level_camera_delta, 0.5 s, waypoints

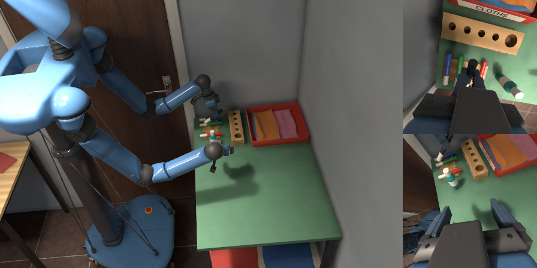R -46 1289 1219, 11 71 70, 99 0 -16, 94. L -64 1318 1515, 20 98 2, 7 0 -100, 17. Base. Camera 2217, -8 69 72, 99 11 0

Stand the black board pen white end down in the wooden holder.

R500500500 L524466530507490432495 B500500500
